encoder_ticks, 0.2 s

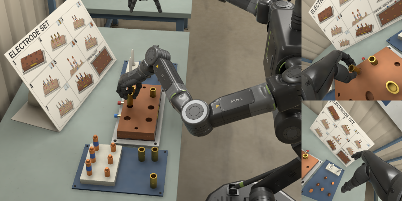R joints 87 48 -53 92 -116 95 -146, 550 -290 321, 0 0 -100, 100 0 0, 96, tips 15 -12 123, 24 105 124, 6 106 125, -10 40 66, -22 39 59. L joints 69 12 -69 82 32 -83 61, 580 1 98, 2 0 -100, -100 0 -2, 17, tips 15 -30 124, 24 -62 126, 6 -62 125, -10 -42 56, -22 -42 51. Torso joints 330. Base. Camera 359 1396 1192, 8 -78 -62, -99 -10 0
3034,2600,1449,3099,730,3124,387,96,15,-12,123,24,105,124,6,106,125,-10,40,66,-22,39,59,2830,2187,1266,2977,2414,1101,2743,17,15,-30,124,24,-62,126,6,-62,125,-10,-42,56,-22,-42,51,330,0,0,2048

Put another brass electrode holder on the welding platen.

3034,2600,1448,3099,730,3124,387,96,15,-12,123,24,106,124,5,106,125,-10,40,67,-21,39,60,2829,2189,1269,2977,2415,1106,2743,2,16,-46,120,23,-54,123,6,-54,122,-11,-42,56,-22,-42,51,330,0,0,2048
